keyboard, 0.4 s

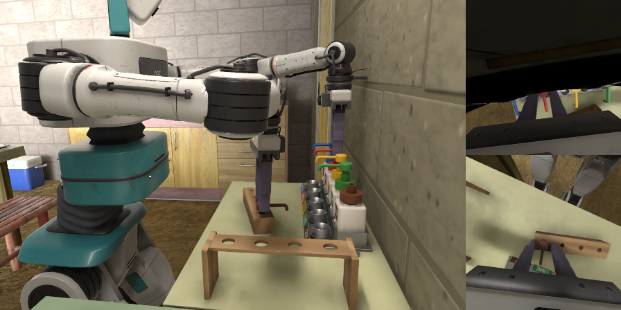R 60 291 747, -4 100 -1, -8 0 100, 42. L 282 209 912, 1 100 0, -18 0 -98, 26. Base. Camera 359, -1 23 97, 100 3 0

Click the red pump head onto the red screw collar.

R> f4 x38 L> r2 z14
